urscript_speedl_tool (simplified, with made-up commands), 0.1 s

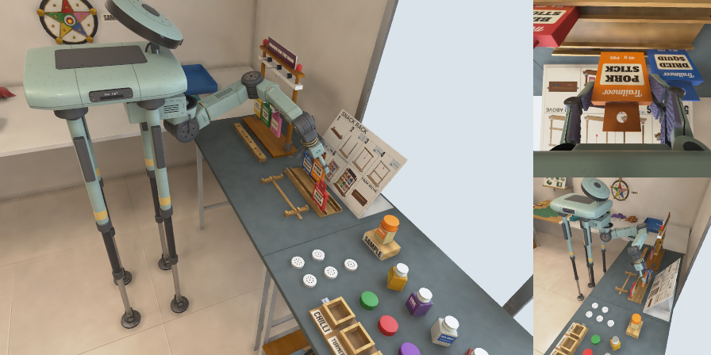R 305 840 1167, 46 87 20, -42 1 91, 79. Base. Camera 1772, 6 62 78, 100 -9 0

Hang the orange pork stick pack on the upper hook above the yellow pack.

speedl(in_tool([0.034, 0.124, -0.155, 0.00, 0.11, 0.00]), a=5)
rq_move(98)
set_base([0.000, 0.000, 0.00])
